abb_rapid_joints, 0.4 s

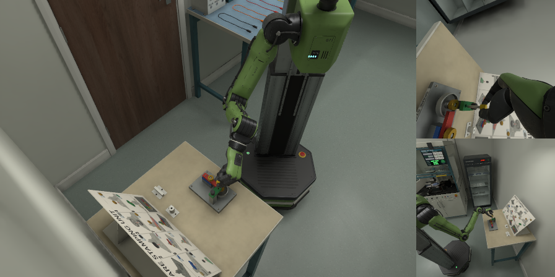R joints 16 25 110 -77 -27, 570 -370 132, 20 -65 -73, 96 28 1, 1, tips 15 34 124, 16 56 126, 6 45 63, -10 43 56. Torso joints 742. Camera 1101 -360 1075, -61 -5 -79, -5 100 -2
MoveAbsJ [16.4,24.6,109.7,-76.8,-27.1], vmax, fine, tool0;
g_MoveTo 1.4;
Set_thumb [15.0,34.0,124.3];
Set_index [16.4,56.1,125.8];
Set_middle [6.4,44.8,62.9];
Set_ring [-9.9,42.9,55.6];
Set_torso [742.3];

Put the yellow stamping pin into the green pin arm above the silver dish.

MoveAbsJ [15.7,24.6,109.4,-75.9,-26.9], vmax, fine, tool0;
g_MoveTo 0.0;
Set_thumb [17.0,47.7,120.3];
Set_index [18.5,42.2,120.7];
Set_middle [6.3,44.8,62.7];
Set_ring [-9.9,42.1,56.2];
